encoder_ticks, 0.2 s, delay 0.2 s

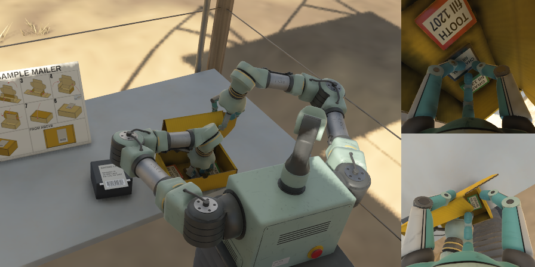R joints 97 28 -82 102 -138 114 6, 555 -104 208, 34 1 -94, -82 -49 -30, 53, tips 0 -35 147, 29 17 147, -30 18 146. L joints 83 17 -97 106 -148 93 65, 510 -8 33, 36 -11 -93, 93 0 36, 18, tips 0 17 147, 14 -6 144, -17 -9 148. Torso joints 310. Base. Camera -704 684 1291, 69 -39 -62, -40 -91 12
3154,2369,1114,3209,476,3347,2115,53,0,-35,147,29,17,147,-30,18,146,2997,2240,947,3259,364,3108,2785,18,0,17,147,14,-6,144,-17,-9,148,310,0,0,2048

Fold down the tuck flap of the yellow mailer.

3188,2396,1183,3137,577,3373,2087,60,0,-37,147,33,19,147,-34,21,146,2983,2243,940,3252,361,3100,2785,39,0,17,147,44,-34,152,-9,-6,143,310,0,0,2048
